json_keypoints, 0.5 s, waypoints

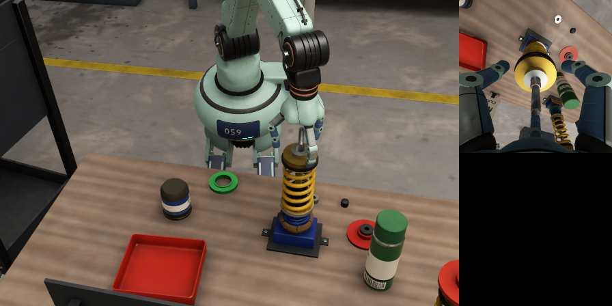R 486 185 324, -1 0 -100, 18 98 0, 95, tips 0 -55 147, 48 28 146, -48 28 147. Base. Camera 1410 129 1097, -75 -9 -65, -8 100 -4
{"arm": {"points": [487.6, 184.8, 443.9, 475.5, 128.7, 323.9, 496.5, 241.6, 323.9], "thumb": [0.0, -55.3, 146.6], "index": [48.0, 27.6, 146.4], "middle": [-48.0, 27.8, 146.5]}, "base": [0.0, 0.0, 0.000]}

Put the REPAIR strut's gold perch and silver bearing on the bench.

{"arm": {"points": [487.4, 185.4, 422.5, 476.8, 134.0, 302.6, 495.9, 237.0, 302.5], "thumb": [0.0, -50.7, 146.6], "index": [44.0, 25.8, 146.4], "middle": [-44.4, 25.4, 146.5]}}
